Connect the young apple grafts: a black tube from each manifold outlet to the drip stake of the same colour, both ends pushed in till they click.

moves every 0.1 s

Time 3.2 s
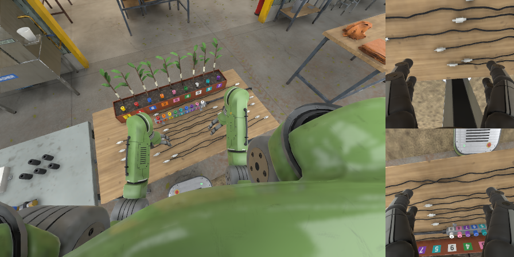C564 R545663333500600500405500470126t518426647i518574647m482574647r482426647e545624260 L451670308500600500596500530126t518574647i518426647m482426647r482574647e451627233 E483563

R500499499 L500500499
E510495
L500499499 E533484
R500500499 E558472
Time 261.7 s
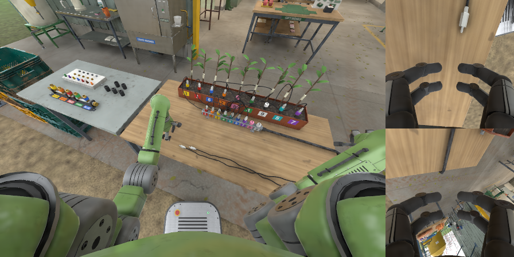C555 R678624312563570534506451587024t518480630i518520631m482520630r482480631e580625264 L465663353499600500472500404024t519520631i518480631m482480631r482520630e452619280 E500555

B463454472
B468459475
B473466479
B479473483
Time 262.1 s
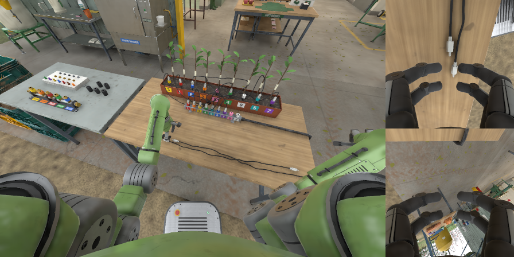C555 R678624313563569534506451587024t518480630i518520631m482520630r482480631e581626263 L465663354499600500472500404024t519520631i518480631m482480631r482520630e453619280 E500555

B485482489
B492490494
hold
hold
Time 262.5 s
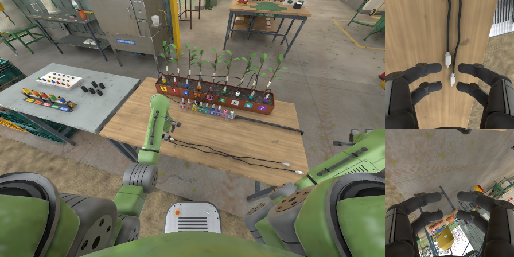C555 R678623313563569534506451587024t518480630i518520631m482520630r482480631e584626262 L465663354499600500472500404024t519520631i518480631m482480631r482520630e456619280 E500555

hold
hold
hold
hold
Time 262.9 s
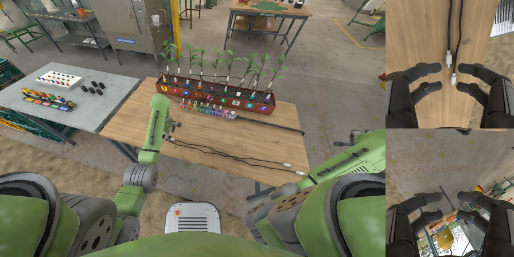C555 R679624312563569534506451587024t518480630i518520631m482520630r482480631e585625261 L466663353500600500472500404024t519520631i518480631m482480631r482520630e456619279 E500555

hold
hold
hold
R492513496497500506500
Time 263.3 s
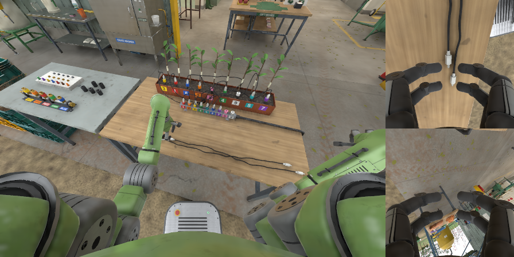C555 R679624312563570534507452587024t518480630i518520631m482520630r482480631e585625261 L465663353500600500472500404024t519520631i518480631m482480631r482520630e456619279 E500555

R486529492493500513500 L500499500
R479542489490500519500 L500499500
R473547486489500523500
R467548484488500525500 L499500500
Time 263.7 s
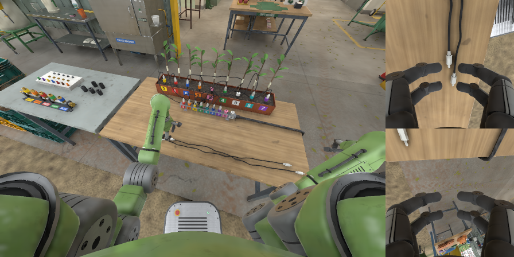C555 R668643307540589523518468593024t518480630i518520631m482520630r482480631e584624261 L466663354500600500472500404024t519520631i518480631m482480631r482520630e456619279 E500555

R464546483487500524500
R463541482487500523500 L499500500
R465535482488500522500 L499500500500500499500
R471527484490499519500 L499500500
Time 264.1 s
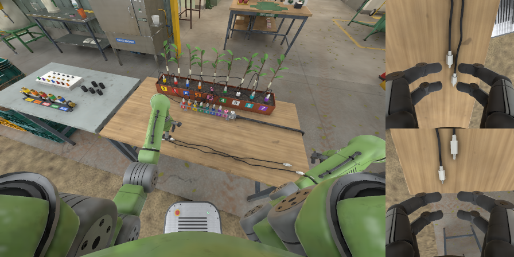C555 R653659300510599506524492597024t518480630i518520631m482520630r482480631e583622261 L466664354500600500472500404024t519520631i518480631m482480631r482520630e456619279 E500555

R478519487492499514500
R487510492495500508500
hold
hold
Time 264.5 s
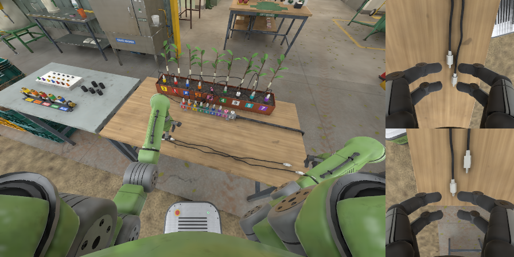C555 R649663297500600500525500597024t518480630i518520631m482520630r482480631e583620261 L466664354500600500472500404024t519520631i518480631m482480631r482520630e456619280 E500555

R499499499
R498501499 L500501499
R491508503500499500500 L508508497500499500500
R484517508 L516517496
R482526509500499500500 L518525495500499500500
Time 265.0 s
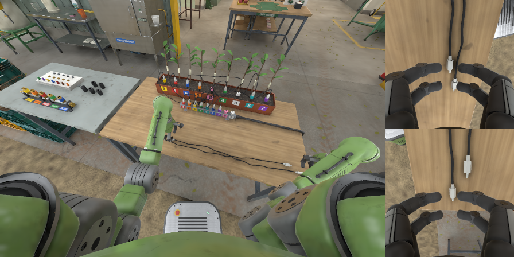C555 R646667299500600500524500597024t518480630i518520631m482520630r482480631e581622261 L469667354500600500472500404024t519520631i518480631m482480631r482520630e457620279 E500555

R484529507 L515528496500499500500
R490525503 L509525498500500500500
R495518499501502500500 L504519501500502500500
R497511493501505500500 L501511505501505500500
